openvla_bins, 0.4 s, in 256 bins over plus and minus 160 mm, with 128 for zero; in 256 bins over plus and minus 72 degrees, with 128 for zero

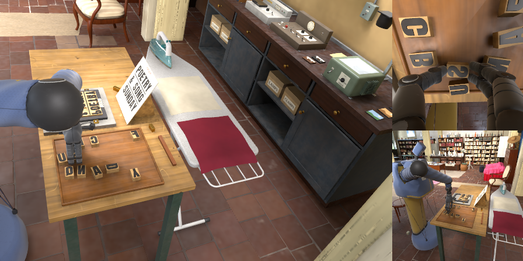R -505 98 1332, -17 74 65, 31 66 -68, 46, tips 0 -34 177, 15 34 178, -15 34 178. Base. Camera 1917, 18 -74 -64

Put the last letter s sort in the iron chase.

131 116 119 129 128 129 53 128 128 128 128 128 128 128 128 128 128 128 128
